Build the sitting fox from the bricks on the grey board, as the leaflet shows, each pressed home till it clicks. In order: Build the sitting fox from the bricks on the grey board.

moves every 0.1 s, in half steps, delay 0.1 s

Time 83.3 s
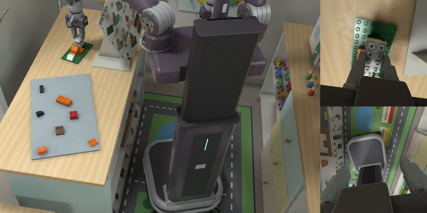C549 R577783618500600500598500518094e585659602 L420808623500600499593500464031e457703590

L501504502
hold
hold
L501508496
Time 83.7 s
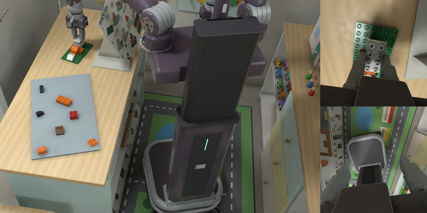C549 R577783618500600500598500518094e585659602 L420809623500600500593500464031e457703590

L500518494500502502500
L499520496
L500514498
L502508499
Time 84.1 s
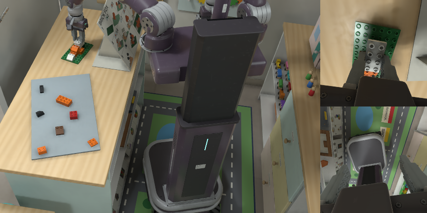C549 R577783618500600500598500518094e585659602 L419812623500600499593500463031e457706590

hold
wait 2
L503504497
L503504495
hold
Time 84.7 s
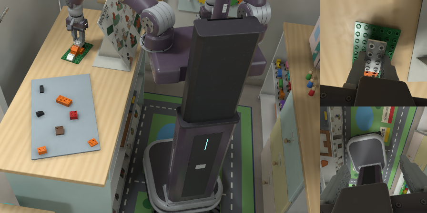C549 R577783618500600500598500518094e585659602 L419812622499600499593500463031e457706590

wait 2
L503506497
L503516497
L503522497
L503526497
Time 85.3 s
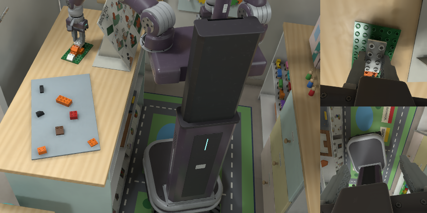C549 R578783618500600501598500518094e585659602 L419813622499600500593501464031e457707590

L503526497
L503530497
L503532497
L503532497500500498500
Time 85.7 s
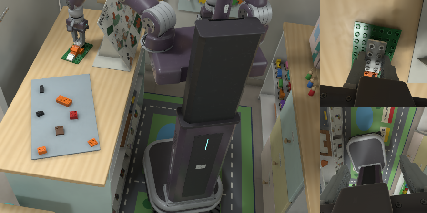C549 R578783618500600501598500518094e585659602 L419813622499600500593501464031e457708590

hold
hold
L500506500498500500510
L503508497499500498509
